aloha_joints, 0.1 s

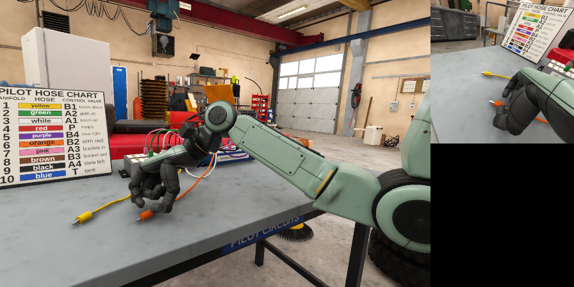R joints -15 4 111 19 -76 9, 550 235 865, -10 38 -92, 97 26 0, 11, tips 22 35 129, 23 78 130, 8 52 89, -13 48 79. Torso joints 650. Camera 133 435 1100, 71 -68 -18, -69 -73 4
[-0.256, 0.071, 1.931, 0.330, -1.333, 0.163, 0.10, 0.022, 0.035, 0.129, 0.023, 0.078, 0.130, 0.008, 0.052, 0.089, -0.013, 0.048, 0.079, 0.650]

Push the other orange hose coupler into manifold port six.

[-0.261, 0.059, 1.901, 0.331, -1.290, 0.154, 0.10, 0.022, 0.034, 0.129, 0.023, 0.078, 0.130, 0.008, 0.053, 0.089, -0.013, 0.048, 0.080, 0.650]
